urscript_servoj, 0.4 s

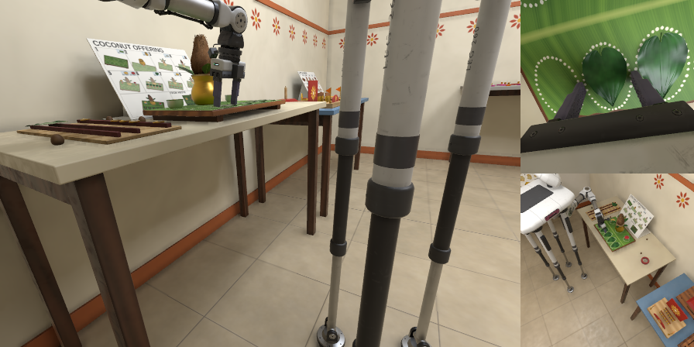R joints -11 92 97 136 107 87 -103, 468 -295 828, 21 -9 -97, -40 -92 0, 74. Torso joints 600. Base. Camera 243 496 866, 15 -93 -33, -99 -14 -5
servoj([-0.1978, 1.5974, 1.6935, 2.3819, 1.8612, 1.5192, -1.7967])
rq_move(84)
set_torso([0.600])
set_base([0.000, 0.000, 0.0000])

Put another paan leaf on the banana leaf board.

servoj([-0.3383, 1.6303, 1.6311, 2.3798, 1.7812, 1.4718, -1.5122])
